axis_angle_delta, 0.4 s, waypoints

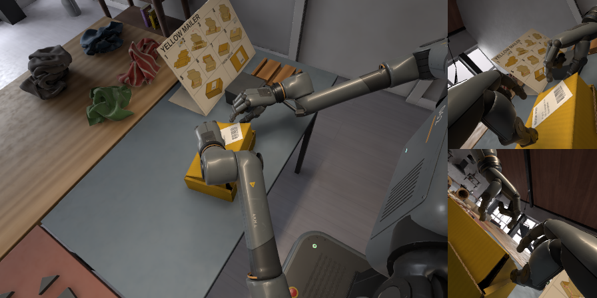R 556 -143 120, 47 52 -71, 47 53 70, 18, tips 16 22 124, 26 70 125, 6 44 75, -13 40 67. L 557 -16 149, 27 -27 -92, -72 58 -38, 37, tips 17 -9 123, 27 -80 125, 6 -43 75, -13 -41 67. Base. Camera 230 311 794, 37 -41 -83, -83 -55 -10

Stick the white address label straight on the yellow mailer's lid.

right position: 0.0 0.0 0.0; gripper: 1.8; thumb: 0.0 0.0 0.0; index: -0.1 0.0 0.0; middle: 0.0 0.0 0.0; ring: 0.0 0.0 0.0
left position: -0.4 -2.6 -0.2; rotation: -0.22 -0.97 0.11 5.9; gripper: 2.9; thumb: 0.0 -0.5 0.0; index: 0.0 0.8 0.0; middle: 0.0 0.0 0.0; ring: 0.0 0.0 0.1
base: 0.0 0.0 0.0
